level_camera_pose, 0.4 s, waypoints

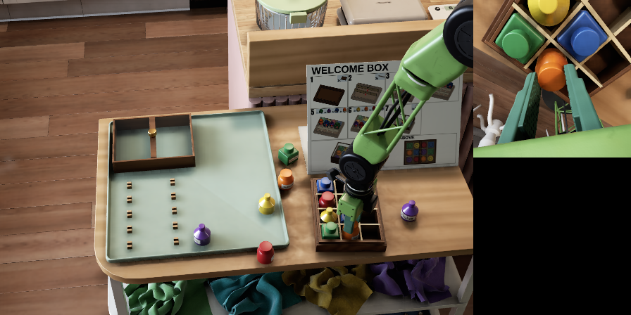R 284 1377 1082, 0 100 0, 55 0 84, 30. Base. Camera 1436, 0 72 69, 100 0 0
R571844521500600500555500584030 B500500500

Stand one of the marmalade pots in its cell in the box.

R571847521500600500555500584045
